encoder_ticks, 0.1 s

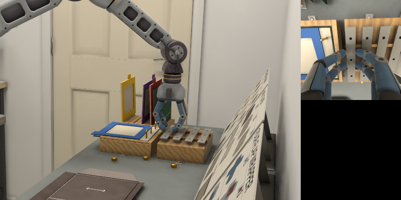R joints 63 54 74 0 52 26, 570 -614 903, 0 0 -100, 1 -100 0, 22, tips 18 -19 147, 18 19 147, -18 19 146, -18 -19 146. Torso joints 461. Camera -889 -939 1304, 94 26 -21, 27 -96 4
2766,2668,2885,2051,2639,2344,22,18,-19,147,18,19,147,-18,19,146,-18,-19,146,461

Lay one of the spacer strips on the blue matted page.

2766,2673,2886,2051,2633,2344,22,18,-19,147,18,19,146,-18,19,146,-18,-19,146,461
